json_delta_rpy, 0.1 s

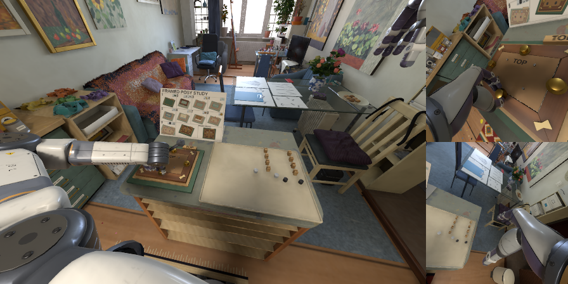R 591 -161 543, 0 0 -100, 100 0 0, 96, tips 15 -12 123, 21 106 124, 4 106 125, -13 107 122, -28 104 102. L 400 431 62, 1 -1 -100, -33 -94 0, 23, tips 15 -28 124, 24 -65 125, 6 -66 125, -10 -40 66, -22 -40 59. Base. Head 25 41. Camera 127 35 600, 68 32 -66, 42 -91 0

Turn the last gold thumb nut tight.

{"left": {"position": {"x": -0.4, "y": -0.3, "z": 0.6}, "rotation": {"roll": 0.0, "pitch": 0.0, "yaw": 5.0}, "grip": 0.19, "thumb": {"thumb_x": -0.1, "thumb_y": 1.4, "thumb_z": 0.1}, "middle": {"middle_x": 0.0, "middle_y": 0.9, "middle_z": 0.0}}}
